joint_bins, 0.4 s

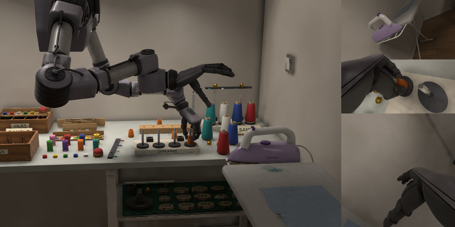R joints -15 57 134 154 44 -111, 506 -353 419, 80 -19 -57, 58 4 81, 96, tips 15 -12 123, 26 105 124, 5 106 125, -16 106 122, -40 102 103. L joints 11 4 78 32 -64 -53, 505 223 66, 0 0 -100, -71 71 0, 20, tips 15 -28 124, 22 -62 126, 5 -63 125, -12 -43 56, -28 -40 51. Torso joints 714. Base. Camera 213 -1674 704, 10 96 -26, 99 -10 1

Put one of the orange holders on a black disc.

128 128 128 128 128 128 255 128 128 128 128 128 128 128 128 128 128 128 128 128 128 128 126 129 142 126 118 135 61 128 130 128 128 125 128 128 125 128 128 128 128 128 128 128 128 128 128 128
